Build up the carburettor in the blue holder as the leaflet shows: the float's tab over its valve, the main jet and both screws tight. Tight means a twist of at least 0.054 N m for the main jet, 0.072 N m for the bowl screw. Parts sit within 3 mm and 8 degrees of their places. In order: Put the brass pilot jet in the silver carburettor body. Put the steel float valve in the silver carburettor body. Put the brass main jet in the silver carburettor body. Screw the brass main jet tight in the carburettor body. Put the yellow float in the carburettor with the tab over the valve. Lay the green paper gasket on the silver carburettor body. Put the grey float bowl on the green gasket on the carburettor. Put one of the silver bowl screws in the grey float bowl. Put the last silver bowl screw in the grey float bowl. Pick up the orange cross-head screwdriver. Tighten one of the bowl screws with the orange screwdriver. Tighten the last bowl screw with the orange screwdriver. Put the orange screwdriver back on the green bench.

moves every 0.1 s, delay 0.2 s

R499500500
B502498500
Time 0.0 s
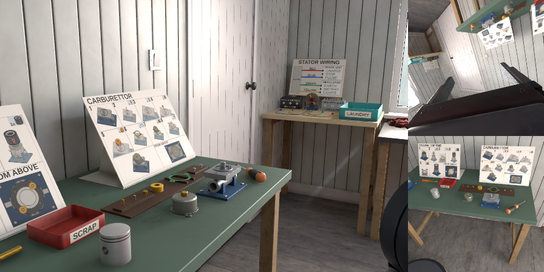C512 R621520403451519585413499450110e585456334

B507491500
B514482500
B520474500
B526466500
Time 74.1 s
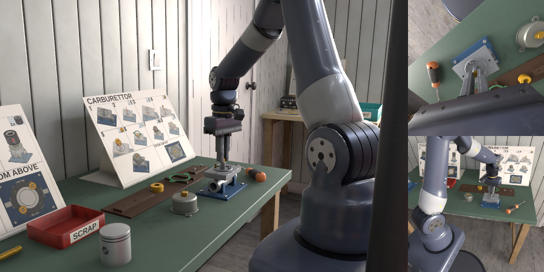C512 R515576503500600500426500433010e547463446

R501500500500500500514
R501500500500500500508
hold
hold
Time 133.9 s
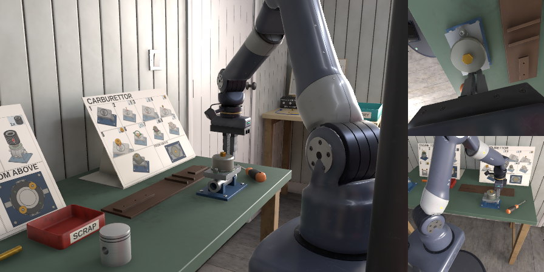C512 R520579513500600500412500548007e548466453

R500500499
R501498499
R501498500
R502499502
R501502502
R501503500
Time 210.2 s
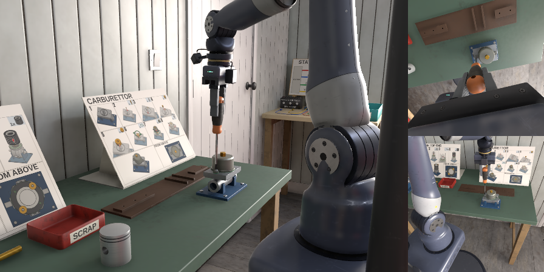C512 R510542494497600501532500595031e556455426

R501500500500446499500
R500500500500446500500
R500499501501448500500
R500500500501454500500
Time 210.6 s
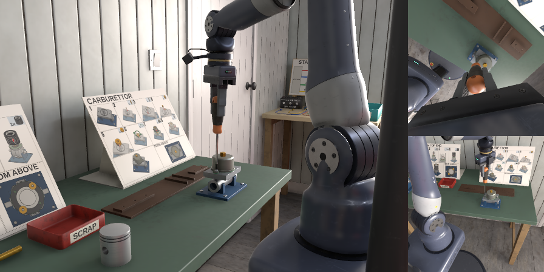C512 R510542494498600498452500588031e556455427

R501503500500472500500
R501505500
R501503500500499500500
hold
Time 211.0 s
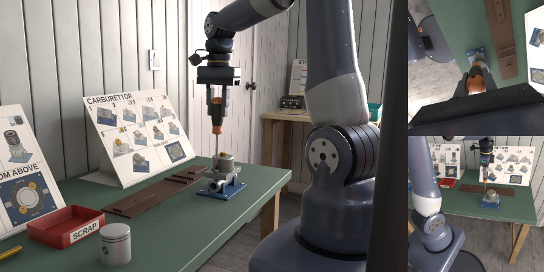C512 R510542494498600498414500550031e555456428

hold
R500502499500521500500
R500502499500543500500
R500502499500552500500
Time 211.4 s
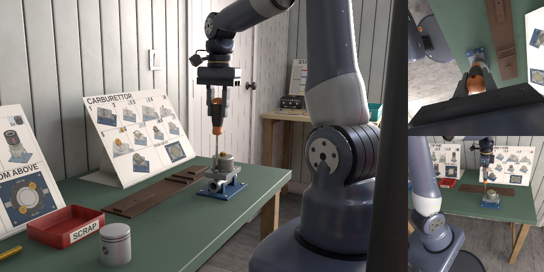C512 R510542494498600498416500554031e555456428

R501502499499555501500
R501502500499555501500
R500502499499556500500
R499502499499556500500
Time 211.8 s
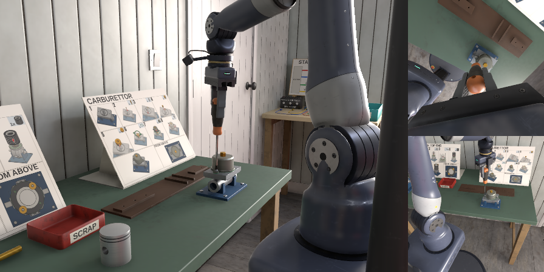C512 R510543494497600500478499598031e556455427

R500502499500556501500
R500502500499556501500
R500502500499556501500
R500502500499557501500
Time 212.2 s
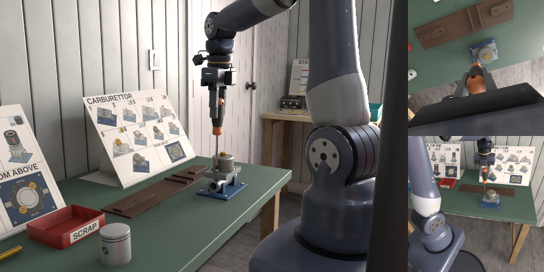C512 R510543494498600502549499587031e556455426

R500502499500557501500
R499502500500556500500
R499501500499556501500
R500501500499556501500
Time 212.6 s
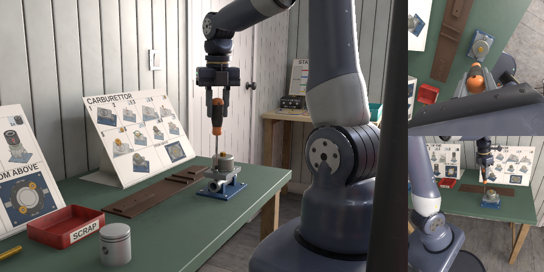C512 R510543494500600503599499511031e556455426

R500501500500556501500
R500501500500556501500
R500501501500555501500
R500501501500547501500
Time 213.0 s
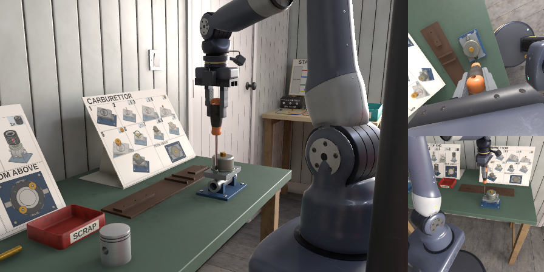C512 R510543494503600502575500433031e555456427

R500501500500537501500
R500501500500522501500
hold
hold
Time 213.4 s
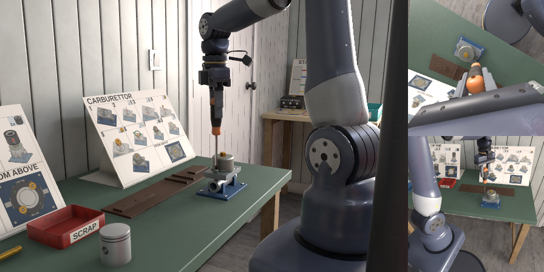C512 R510543494503600501526500403031e554456428

R500498500500501501506
R501494500
R501487500
R500480500
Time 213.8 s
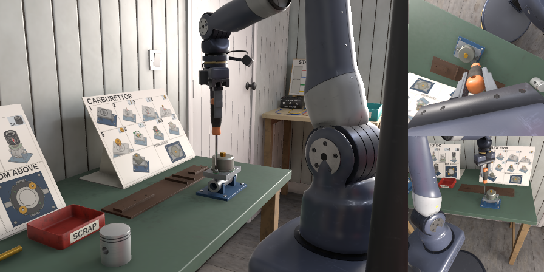C512 R510543494503600500520500402031e554456428

R501480499
R501482500
R502478502500497500500
R504474507501493500500
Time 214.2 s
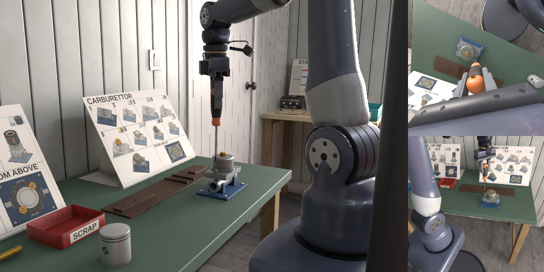C512 R510535494502600500519500402031e555455426

R509476520503487500500
R513482532505481501500
R516490539506476501500
R517497541507472500500
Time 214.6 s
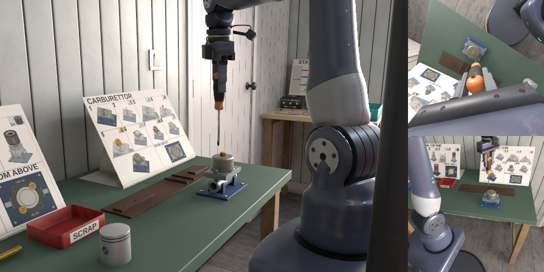C512 R512525500502600504534503406031e556455426

R517504539508469500500
R517510538509468499500
R517516535510468497500
R516523534511467496500
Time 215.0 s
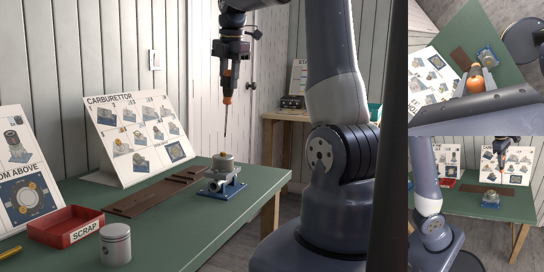C512 R520525518497599514570512430031e556457432

R515528532511466496500
R515531529511468495500
R514534528511470494500
R513537527511471493500
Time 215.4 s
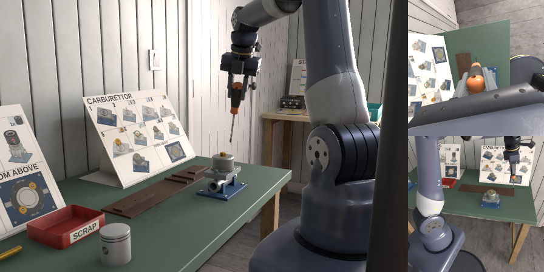C512 R526536533492596526596515475031e557458438

R512538526510474493500
R511537525509478494500
R509535522507483495500
R508530518506488497500
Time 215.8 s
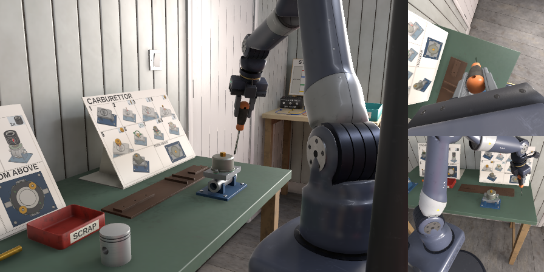C512 R532552545488593536598506518031e557462447

R504520510503494498500
R502511501
R503510489
R507513478499500500500
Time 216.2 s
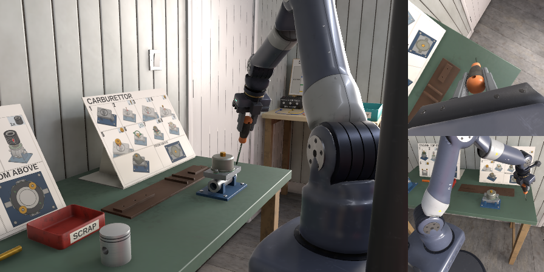C512 R535564551486591539594500533031e558466456

R510519472497500499506
R511525471
R510529473497500499500
R509531475496500499500
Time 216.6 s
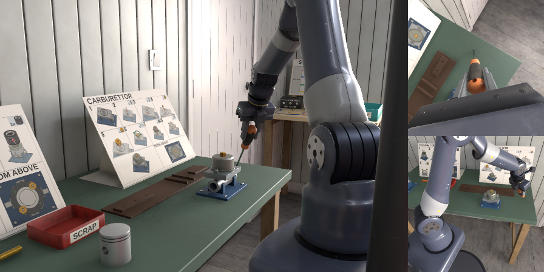C512 R538570542487591539594500533031e558465453

R507534479496500499500
R506535482497500499500
R505535487497500499500
R504534490497500499500
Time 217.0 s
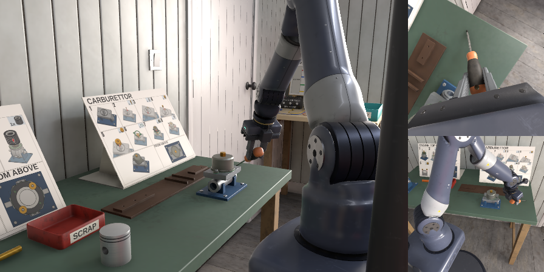C512 R541584532487593536594500533031e559465455

R502526494497500499500
R501516497
R501507499498500499500
hold
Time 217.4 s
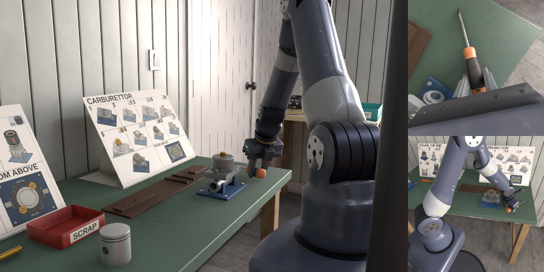C512 R543597529488594533594500533032e558470462

hold
R500500500500500500518
hold
hold
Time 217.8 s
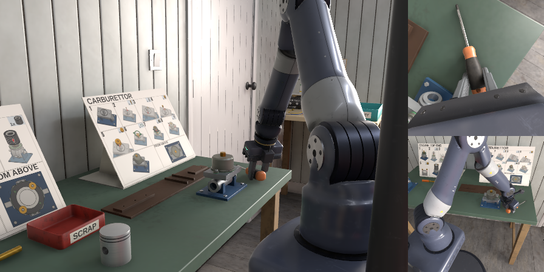C512 R543598529489594532594500533031e557471464

hold
hold
hold
R500495499
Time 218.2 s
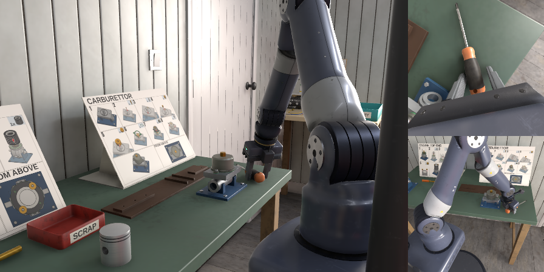C512 R543598529489594532594500533049e557471464

R500489499
R500481498
R501475497
R502466495
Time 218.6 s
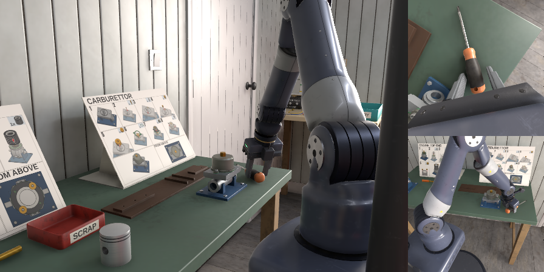C512 R543595529489594532594500533049e558470462

R502460492501500499500
R502458490501500498500
R503459488500501497500
R504463486
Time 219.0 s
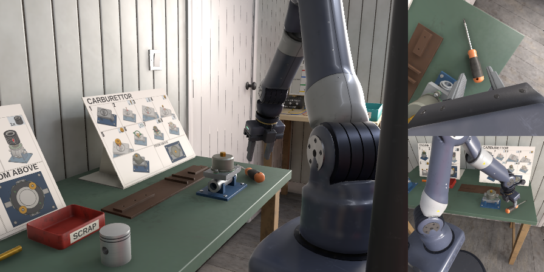C512 R543579526490594533594498533049e559463451

R503469484500500498500
R503481486
R503491489
R502497494
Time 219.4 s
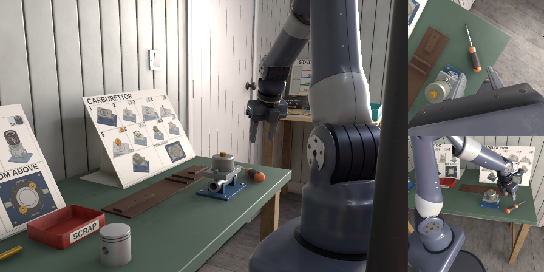C512 R545565521493594533595496532049e562457436

hold
hold
hold
hold
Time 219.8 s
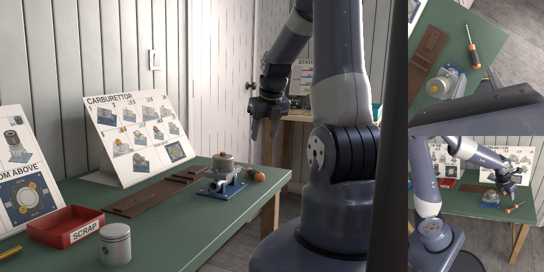C512 R545563518493594533595495532049e562456432

hold
hold
hold
hold
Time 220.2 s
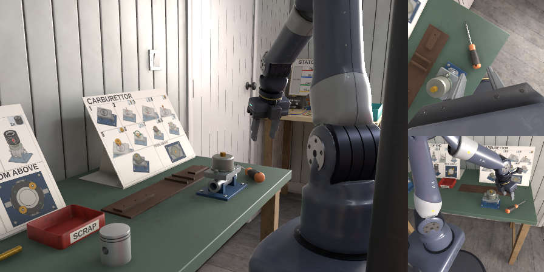C512 R545563518493594533594495532049e562456432

hold
hold
hold
hold
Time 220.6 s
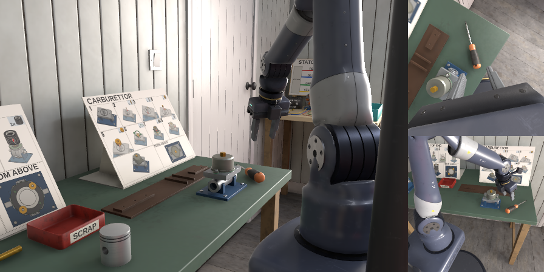C512 R545563518493594533594495532049e562456432

done
